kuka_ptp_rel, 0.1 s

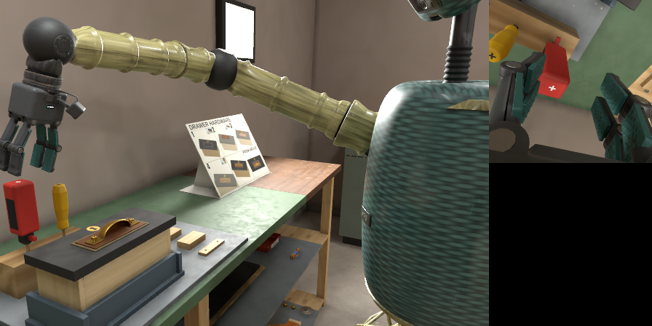R joints 112 17 82 76 100 82 -104, 879 75 1084, 27 8 -96, 27 95 16, 64. Torso joints 524. Base. Camera 449 764 1257, 2 -97 -24, -100 -2 1

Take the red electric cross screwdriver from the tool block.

PTP_REL {A1 -0.48, A2 -1.77, A3 -0.20, A4 -4.83, A5 2.42, A6 3.67, A7 -0.85}
